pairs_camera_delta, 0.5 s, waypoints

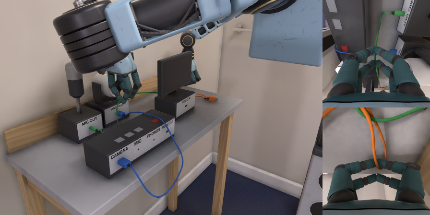R 122 -99 1229, 3 90 44, -81 -24 54, 0, tips 18 -4 108, 19 5 108, -19 5 108, -19 -4 107. L -107 -34 784, 6 88 47, -82 -23 52, 0, tips 18 2 131, 19 -7 132, -19 -7 131, -19 5 132. Base. Camera 417, 0 -92 -40

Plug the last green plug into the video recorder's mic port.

R: position x=+0 y=+0 z=+0 grip=+1 thumb thumb_x=+0 thumb_y=+12 thumb_z=-11 index index_x=+0 index_y=-18 index_z=-17 middle middle_x=+0 middle_y=-17 middle_z=-17 ring ring_x=+0 ring_y=+17 ring_z=-16 | L: position x=-25 y=+5 z=-31 rotation rx=+0.1 ry=-1.7 rz=-0.8 thumb thumb_x=+0 thumb_y=-28 thumb_z=-19 index index_x=+0 index_y=+41 index_z=-33 middle middle_x=+0 middle_y=+40 middle_z=-33 ring ring_x=+0 ring_y=-41 ring_z=-35 | base forward=+0 left=+0 turn_left=+0.0
